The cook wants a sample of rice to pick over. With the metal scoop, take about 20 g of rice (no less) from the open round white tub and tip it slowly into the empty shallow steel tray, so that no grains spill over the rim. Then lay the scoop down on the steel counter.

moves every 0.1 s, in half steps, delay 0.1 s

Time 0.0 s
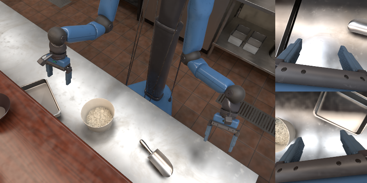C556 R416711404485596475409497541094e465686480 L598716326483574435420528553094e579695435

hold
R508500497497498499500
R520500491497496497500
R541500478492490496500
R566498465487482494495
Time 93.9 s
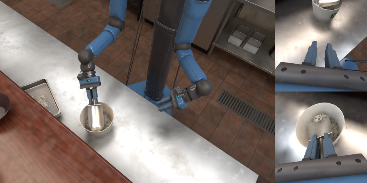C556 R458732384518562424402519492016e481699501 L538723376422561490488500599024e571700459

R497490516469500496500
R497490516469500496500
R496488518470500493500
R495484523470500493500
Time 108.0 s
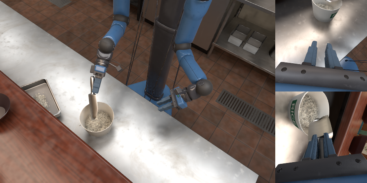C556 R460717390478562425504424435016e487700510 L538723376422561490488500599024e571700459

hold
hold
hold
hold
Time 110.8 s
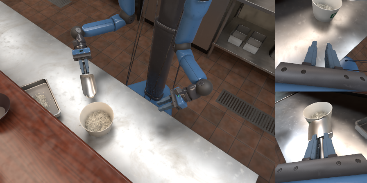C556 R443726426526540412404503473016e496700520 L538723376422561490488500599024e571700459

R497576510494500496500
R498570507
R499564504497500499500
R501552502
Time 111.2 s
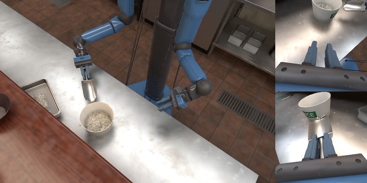C556 R441743429527536410404505474016e494700518 L538723376422561490488500599024e571700459

R501542502498500501500
R501526502
R500512500
R500504500
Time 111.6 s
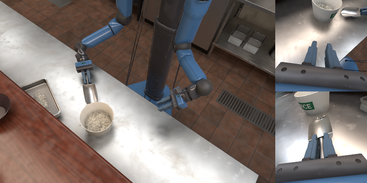C556 R441752429526534410404505474016e491700516 L538723376422561490488500599024e571700459

hold
hold
hold
hold
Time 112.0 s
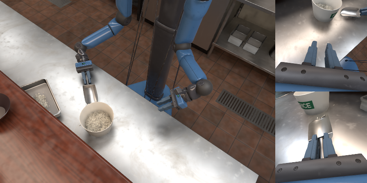C556 R441753429526534410404505474016e490700516 L538723376422561490488500599024e571700459

R500500500499500498534
hold
hold
hold
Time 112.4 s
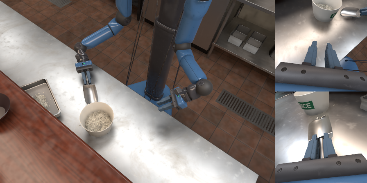C556 R441753429527533410404506474016e490700516 L538723376422561490488500599024e571700459

hold
hold
hold
hold
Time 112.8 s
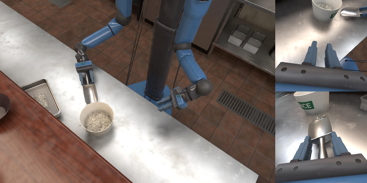C556 R441753429527534410404506474050e490700516 L538723376422561490488500599024e571700459

R499496503
R498490507
R496476518
R491458530
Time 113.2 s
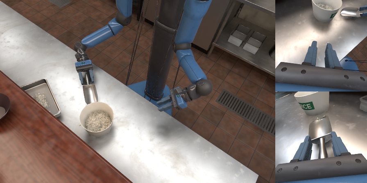C556 R441752430527534410404506474050e491700516 L538723376422561490488500599024e571700459

R489444542
R486436551
R484436552
R485442549
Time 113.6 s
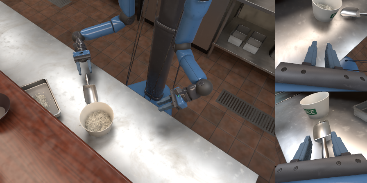C556 R438739440526534410404505474050e496700518 L538723376422561490488500599024e571700459

R488456538
R491472524
R496484514
hold
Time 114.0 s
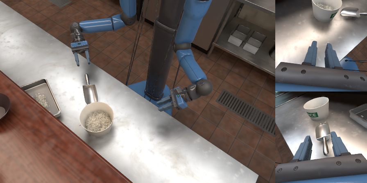C556 R436731447526534410404506474050e498700517 L538723376422561490488500599024e571700459

R500498500
hold
hold
hold
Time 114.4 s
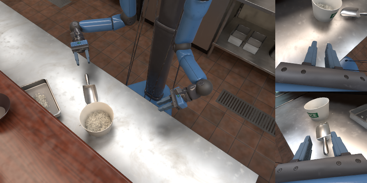C556 R436730448527534410404506474050e498700517 L538723376422561490488500599024e571700459

hold
hold
hold
hold
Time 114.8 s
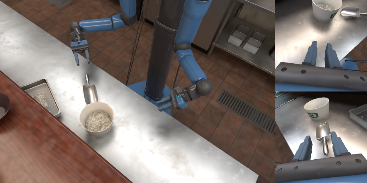C556 R436730448527534410404506474050e498700517 L538723376422561490488500599024e571700459

done
